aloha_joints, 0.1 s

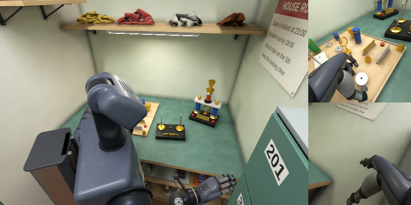R joints -11 13 -38 128 -70 -45 63, 469 -83 908, 84 -2 -54, 54 -2 84, 96, tips 15 -12 123, 21 106 124, 4 106 125, -13 107 122, -28 104 102. L joints -47 13 88 106 90 -87 -22, 83 567 844, 22 -37 -90, -86 -50 0, 38, tips 15 -10 115, 15 -82 115, 6 -44 74, -10 -40 66, -21 -39 60. Torso joints 648. Base. Camera 78 -361 1602, 24 80 -55, 96 -29 -1
[-0.826, 0.225, 1.528, 1.851, 1.576, -1.514, -0.388, 0.40, 0.015, -0.010, 0.115, 0.015, -0.082, 0.115, 0.006, -0.044, 0.074, -0.010, -0.040, 0.066, -0.021, -0.039, 0.060, -0.186, 0.222, -0.668, 2.240, -1.224, -0.785, 1.102, 1.00, 0.015, -0.012, 0.123, 0.021, 0.106, 0.124, 0.004, 0.106, 0.125, -0.013, 0.107, 0.122, -0.028, 0.104, 0.102, 0.648, 0.000, 0.000, 0.000]

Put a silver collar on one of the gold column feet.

[-0.805, 0.208, 1.497, 1.826, 1.550, -1.491, -0.425, 0.34, 0.015, -0.013, 0.111, 0.015, -0.080, 0.111, 0.006, -0.044, 0.074, -0.010, -0.040, 0.066, -0.021, -0.039, 0.060, -0.186, 0.223, -0.668, 2.240, -1.224, -0.785, 1.102, 1.00, 0.015, -0.012, 0.123, 0.021, 0.106, 0.124, 0.004, 0.106, 0.125, -0.013, 0.107, 0.122, -0.028, 0.104, 0.102, 0.648, 0.000, 0.000, 0.000]
